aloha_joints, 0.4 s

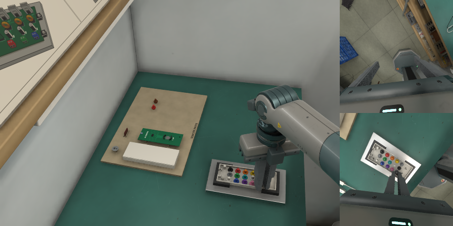R joints 78 -23 105 136 112 84 13, 351 -417 38, -1 0 -100, -78 63 0, 10. L joints 107 40 -82 132 113 -95 94, 414 157 323, 0 0 -100, 0 -100 0, 128. Torso joints 717. Base. Camera 921 -188 785, -55 -52 -65, -65 76 -5
[1.875, 0.704, -1.428, 2.303, 1.970, -1.660, 1.634, 1.00, 1.370, -0.396, 1.836, 2.375, 1.947, 1.469, 0.229, 0.08, 0.717, 0.000, 0.000, 0.000]

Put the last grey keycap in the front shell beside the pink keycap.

[1.875, 0.704, -1.428, 2.303, 1.970, -1.660, 1.634, 1.00, 1.387, -0.396, 1.820, 2.388, 1.920, 1.477, 0.222, 0.08, 0.717, 0.000, 0.000, 0.000]
